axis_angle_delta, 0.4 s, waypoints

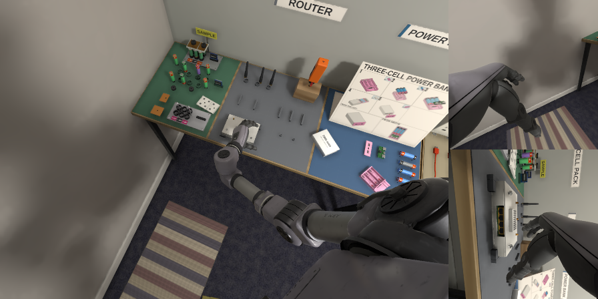R 418 -384 61, -30 -73 -62, 86 -49 16, 92, tips 15 -8 124, 26 104 125, 5 96 126, -15 91 124, -34 75 110. L 195 293 218, 22 -20 -96, -89 -45 -11, 96, tips 15 12 123, 26 -105 124, 5 -106 125, -16 -106 122, -40 -102 103. Base. Camera 202 -37 909, 27 -24 -93, -66 -75 0

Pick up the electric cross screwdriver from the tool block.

right position: 0.0 0.0 0.7; rotation: 0.66 -0.60 -0.44 0.6; gripper: 9.4; thumb: 0.0 0.0 -0.1; index: 0.0 -0.3 0.0; middle: 0.0 0.2 -0.1; ring: -0.1 0.9 -0.2; little: -0.2 0.9 -0.1
base: 0.0 0.0 0.0
